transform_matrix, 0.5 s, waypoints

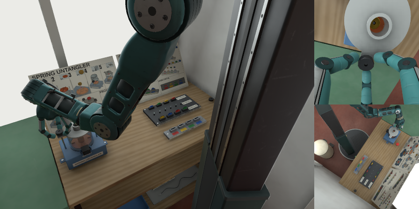R 473 -241 164, -1 0 -100, -26 96 1, 33, tips 0 -25 153, 21 12 152, -22 13 153. Base. Camera 107 386 759, -3 -80 -60, -100 4 0
matrix: -0.965 -0.264 -0.009 0.473 -0.264 0.965 0.004 -0.241 0.008 0.006 -1.000 0.164; gripper: 0.033; thumb: 0.000 -0.025 0.153; index: 0.021 0.012 0.152; middle: -0.022 0.013 0.153
base: 0.000 0.000 0.000

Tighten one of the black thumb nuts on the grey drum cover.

matrix: -0.668 -0.744 -0.001 0.472 -0.744 0.668 -0.005 -0.242 0.005 -0.003 -1.000 0.164; thumb: 0.000 -0.024 0.153; middle: -0.022 0.013 0.152
